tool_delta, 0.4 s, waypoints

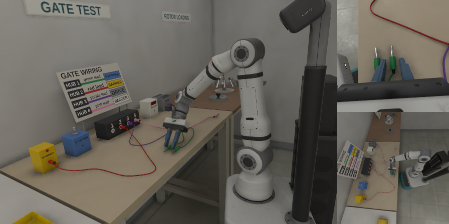R -28 445 958, -36 79 -50, -81 1 58, 30. Base. Camera 463, -2 29 96, 100 8 0

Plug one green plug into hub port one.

R500500500500500500472 B500500500
